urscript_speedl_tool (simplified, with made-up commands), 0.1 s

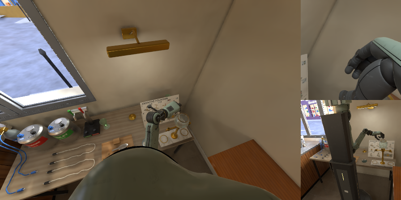R 181 652 449, 35 87 36, 76 -48 43, 37, tips 20 28 148, 31 84 150, 8 84 150, -13 48 79. Base. Head -18 50. Camera 1042, 0 77 64, 100 0 0

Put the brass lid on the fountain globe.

speedl(in_tool([0.146, -0.130, 0.023, -0.36, 0.39, -0.39]), a=5)
rq_move(173)
set_thumb([0.000, -0.032, 0.012])
set_index([0.005, 0.032, 0.010])
set_middle([0.005, 0.027, 0.013])
set_ring([0.000, -0.003, 0.020])
set_base([0.000, 0.000, 0.00])
set_head([0.00, 0.00])
